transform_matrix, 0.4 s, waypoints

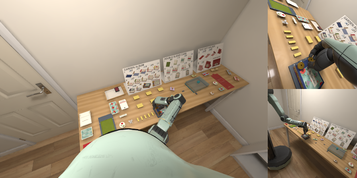R 515 -312 58, 1 2 -100, 69 73 2, 16, tips 20 39 148, 30 74 150, 8 74 149, -13 48 76. Base. Head -10 52. Camera 105 -14 928, 61 -11 -79, -17 -98 0
matrix: -0.727 0.687 0.011 0.515 0.687 0.727 0.016 -0.312 0.003 0.019 -1.000 0.058; gripper: 0.016; thumb: 0.020 0.039 0.148; index: 0.030 0.074 0.150; middle: 0.008 0.074 0.149; ring: -0.013 0.048 0.076
base: 0.000 0.000 0.000
head: -0.176 0.906

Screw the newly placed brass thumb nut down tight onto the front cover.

matrix: -0.190 0.982 0.012 0.515 0.982 0.190 0.002 -0.312 0.000 0.012 -1.000 0.059; gripper: 0.000; thumb: 0.021 0.046 0.147; index: 0.030 0.069 0.149; middle: 0.008 0.071 0.148; ring: -0.013 0.049 0.071
head: -0.174 0.906
